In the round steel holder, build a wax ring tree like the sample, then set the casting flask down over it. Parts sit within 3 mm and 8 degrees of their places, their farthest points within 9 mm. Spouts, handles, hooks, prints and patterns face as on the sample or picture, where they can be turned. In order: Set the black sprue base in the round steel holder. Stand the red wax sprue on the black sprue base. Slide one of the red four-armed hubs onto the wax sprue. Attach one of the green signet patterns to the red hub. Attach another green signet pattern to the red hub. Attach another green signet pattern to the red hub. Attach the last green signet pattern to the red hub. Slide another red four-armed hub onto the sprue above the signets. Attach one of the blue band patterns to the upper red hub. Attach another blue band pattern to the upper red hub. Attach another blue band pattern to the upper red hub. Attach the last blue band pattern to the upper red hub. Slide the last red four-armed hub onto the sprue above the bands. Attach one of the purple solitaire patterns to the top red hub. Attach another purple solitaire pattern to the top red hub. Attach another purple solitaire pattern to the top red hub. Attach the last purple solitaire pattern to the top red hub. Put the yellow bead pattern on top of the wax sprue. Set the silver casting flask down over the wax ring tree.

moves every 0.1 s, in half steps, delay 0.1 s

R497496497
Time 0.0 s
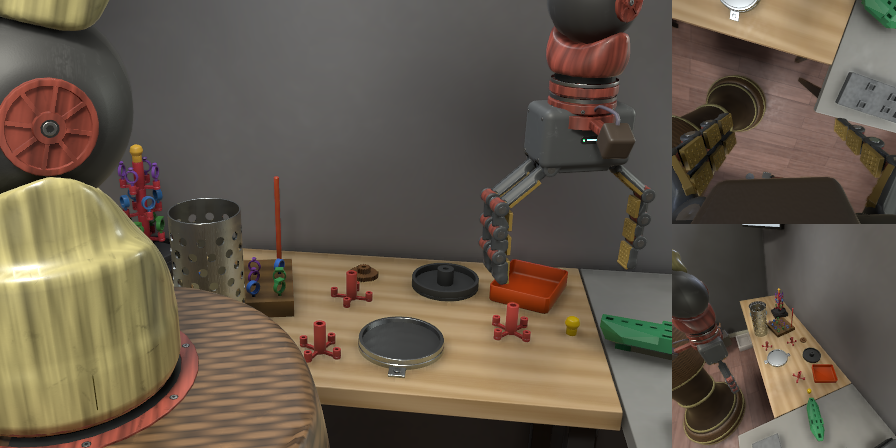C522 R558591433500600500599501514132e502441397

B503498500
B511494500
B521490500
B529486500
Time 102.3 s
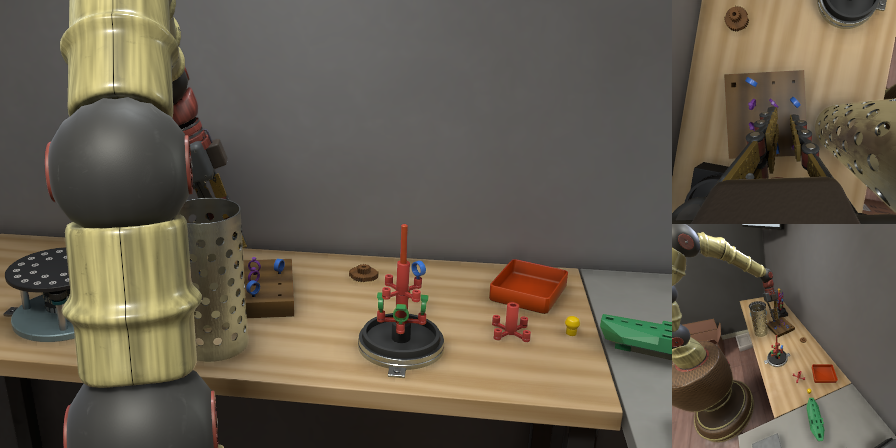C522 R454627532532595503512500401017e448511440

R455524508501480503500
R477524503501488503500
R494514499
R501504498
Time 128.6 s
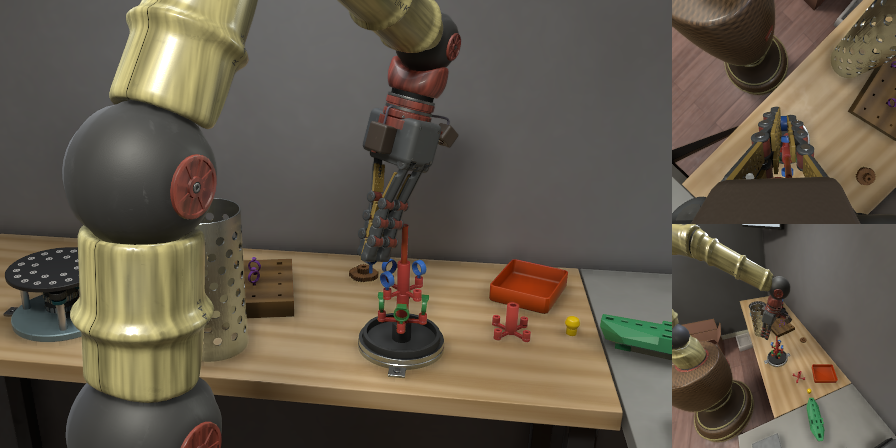C522 R517608488475595482440499580008e481503419

R581500505
R560512513499502497500
R529522517
R506528516501502498500
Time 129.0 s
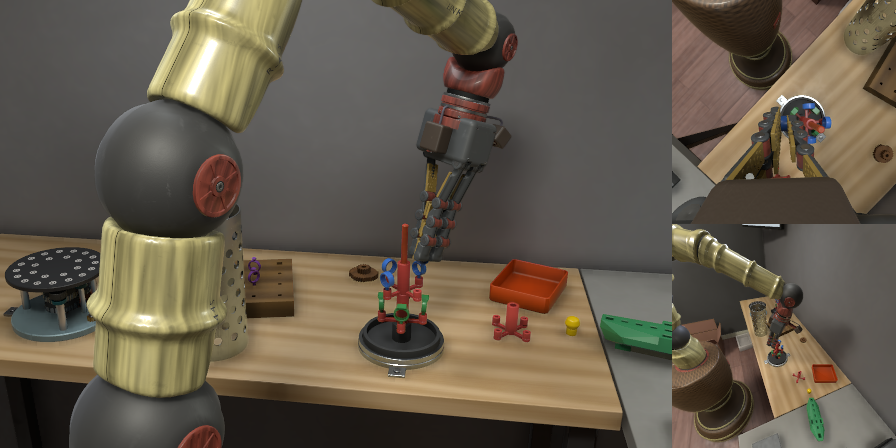C522 R531610490475595481441500581008e489507425

R491528511
R484524506
R488512501
hold
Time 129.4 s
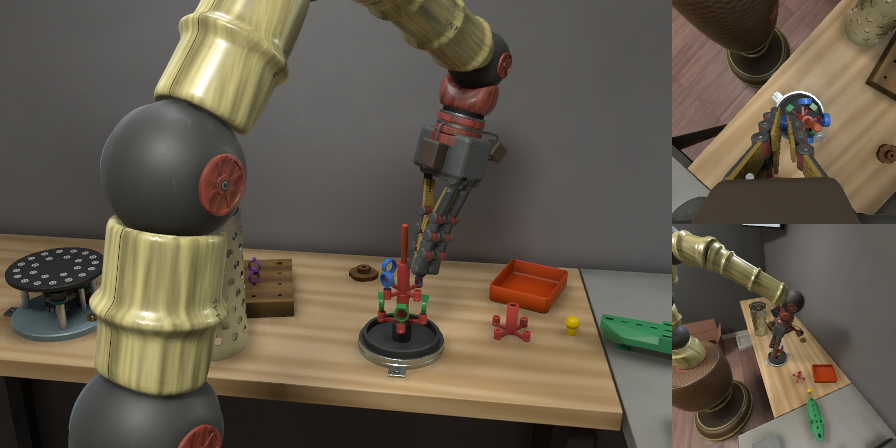C522 R529616492475595482441500581008e489508427

hold
hold
R497500501
R497504503
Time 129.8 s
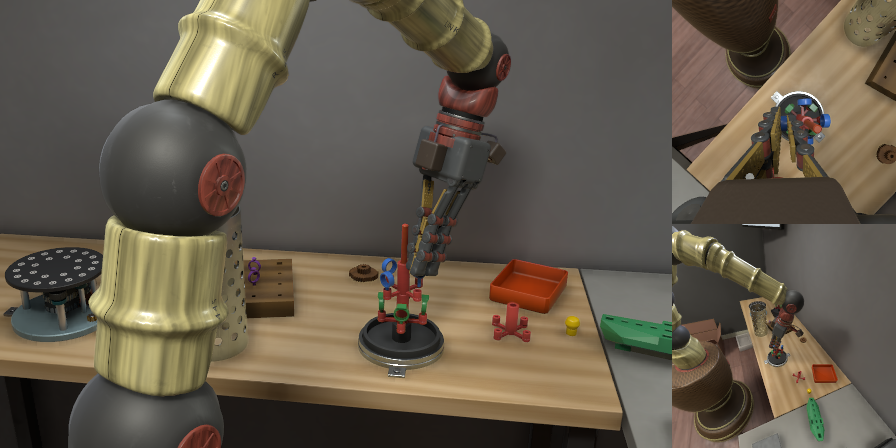C522 R529616492475595482441500581008e489508427

R497504503
R498504499
R499506497
R499508497
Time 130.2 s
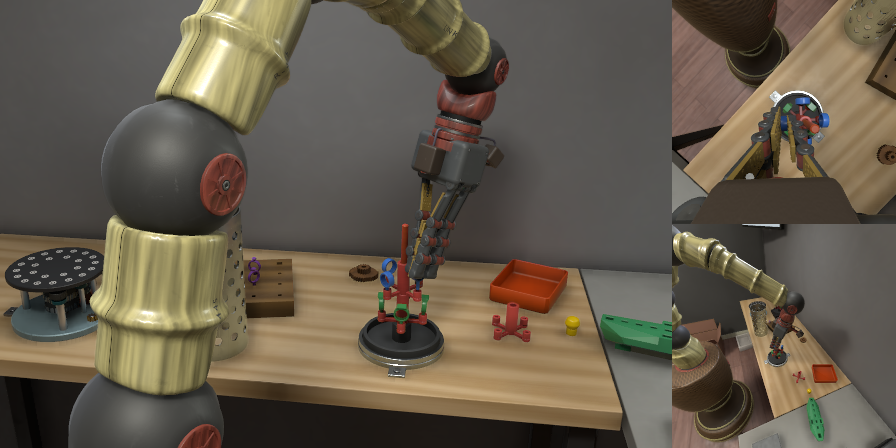C522 R529618493475595482441500581008e490509428

R499510497
R497512497
R497512497
R496512498
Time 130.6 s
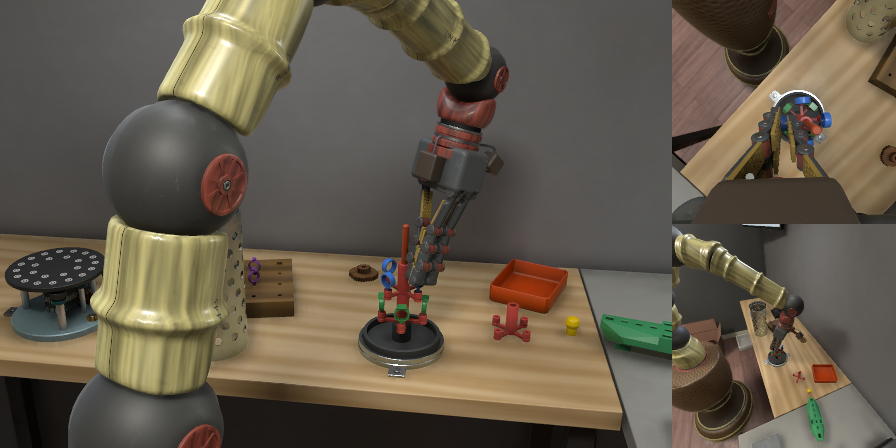C522 R529620493475595482441500581008e490509429

R498508499
hold
hold
R497504497501500498510
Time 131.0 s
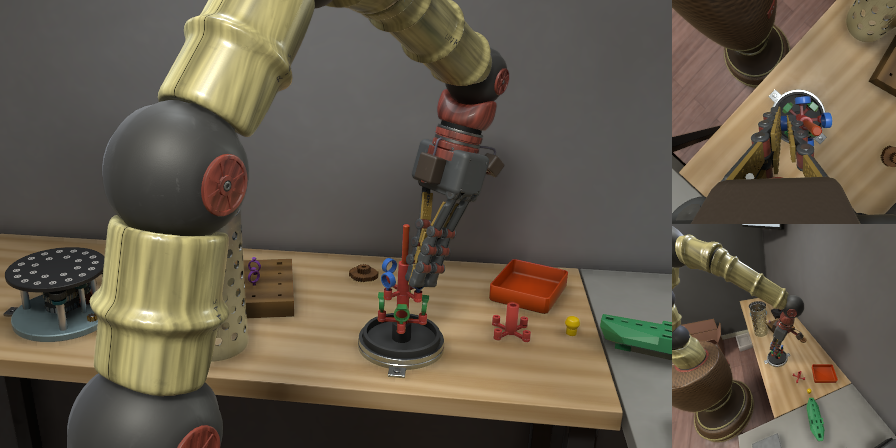C522 R529621493475595482441500581008e491510429

R498498495501500498505
hold
hold
hold
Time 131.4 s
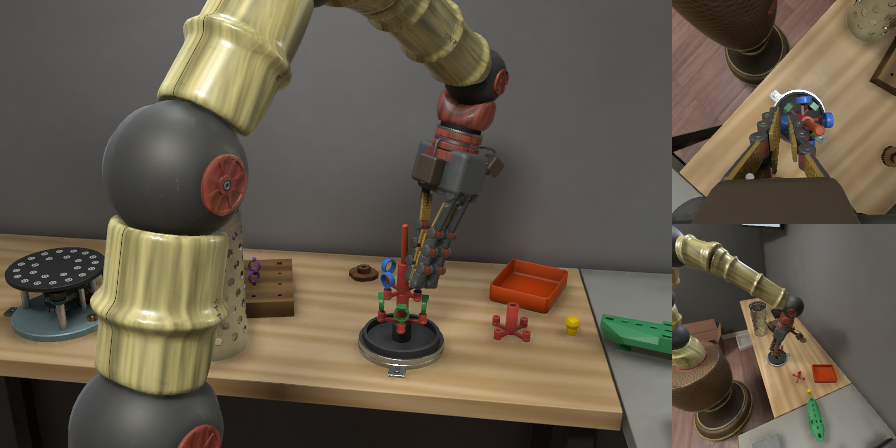C522 R529621493475595482441500581017e490509429

hold
hold
hold
hold
R504480500
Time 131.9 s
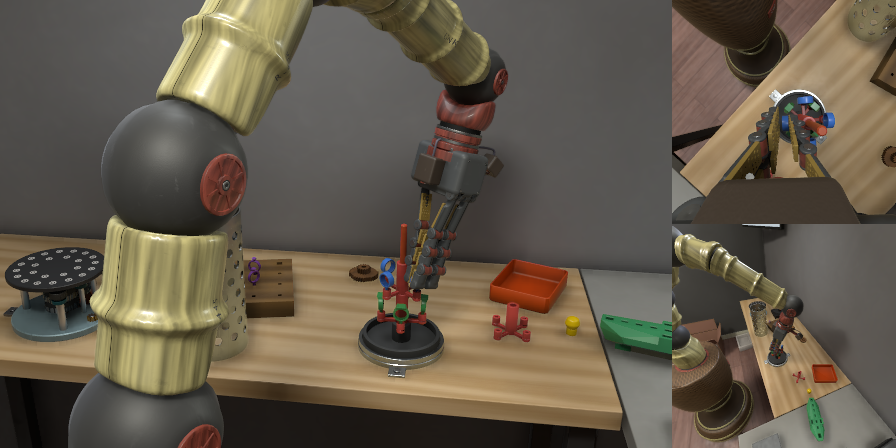C522 R529621493475595482441500581013e490509428

R510466502
R526464501502506496500
R542474499504514495500
R560488507507522490500
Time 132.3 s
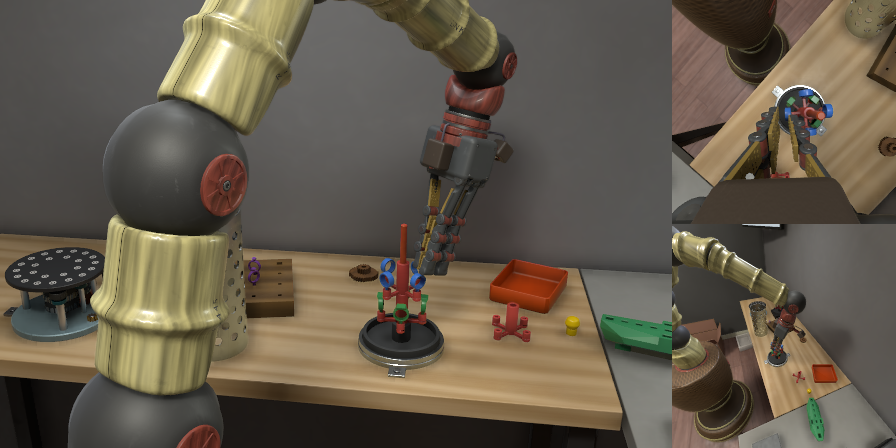C522 R535615493476596485446500584013e491509427

R573502517508528486523
R574518526507532484500
R571528532507532484500
R565536536505532483500
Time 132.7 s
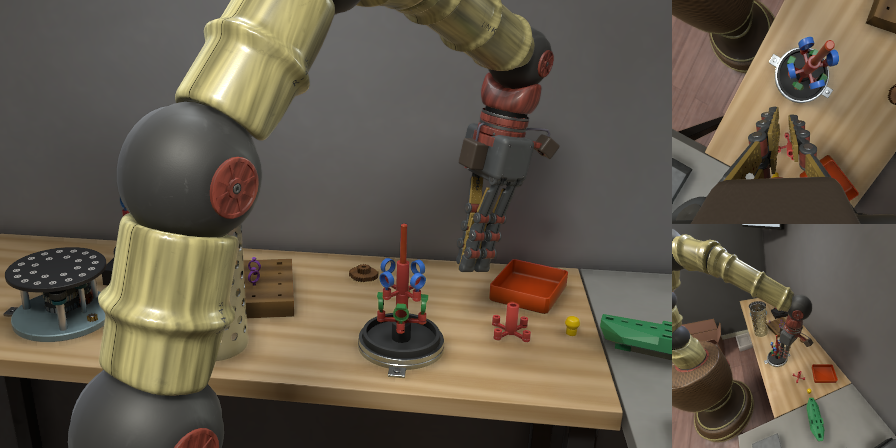C522 R551618499484599494466500594013e497512429

R561542536506532481500
R558544537506532481500
R552544532504530482500
R537542521502522486500
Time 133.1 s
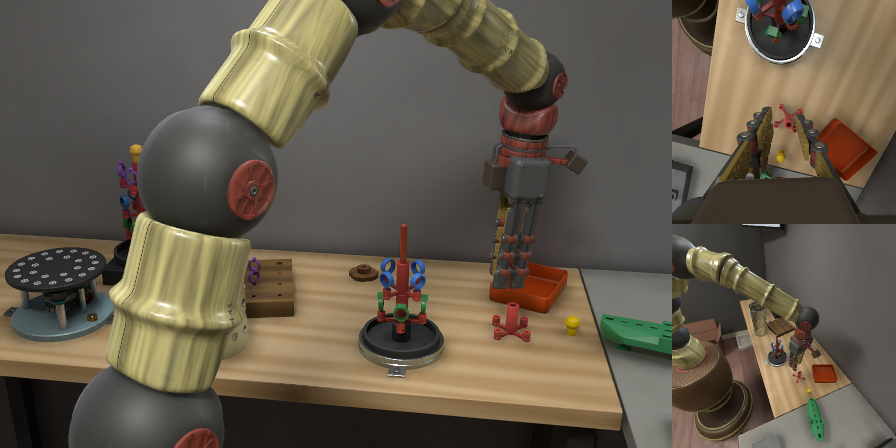C522 R564628507496600499489501599036e502517435

R517538510502512490500
R505520502
R499504497501502498500
hold
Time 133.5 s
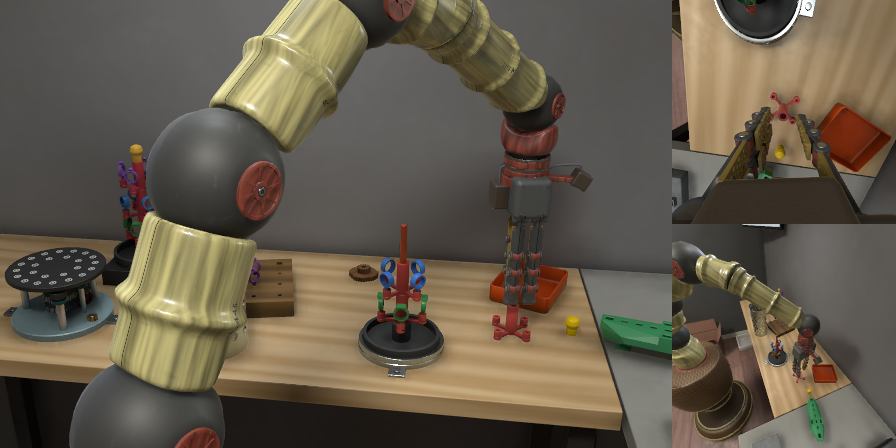C522 R567634508500600500494500600036e504519437

hold
R497516497
R495534496
R497540497
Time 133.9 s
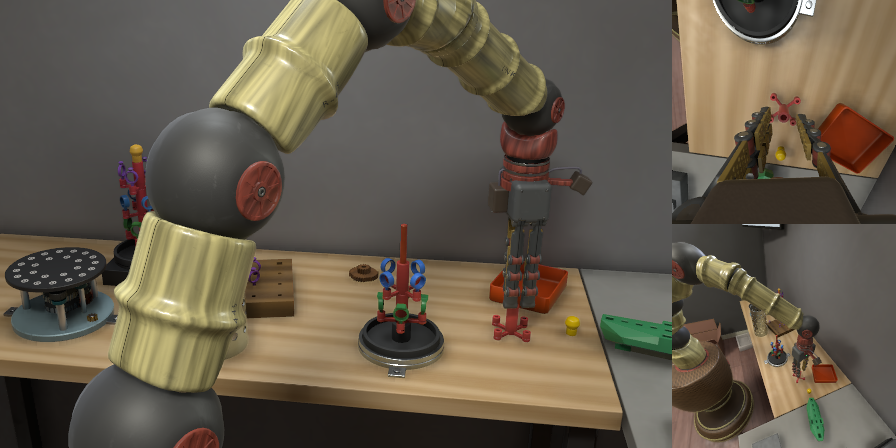C522 R567638508500600500495500600036e504521438

R498532499
R497518497
hold
R499494497
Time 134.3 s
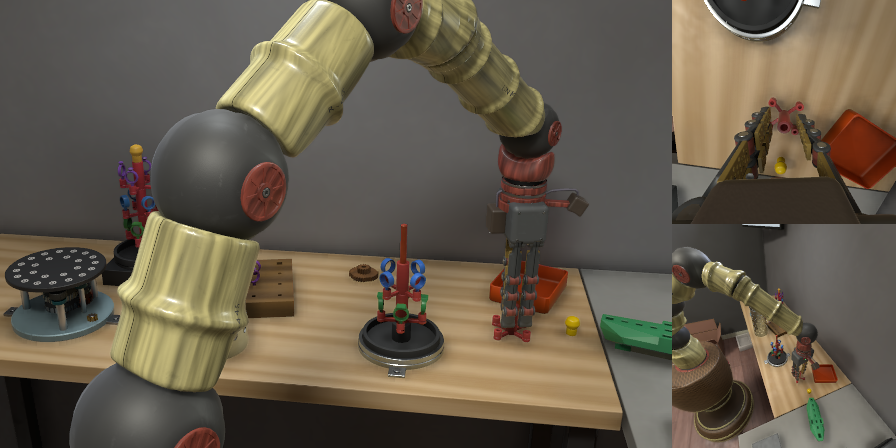C522 R566643508500600500495500600036e505522439

R498496499500500500473
hold
hold
hold
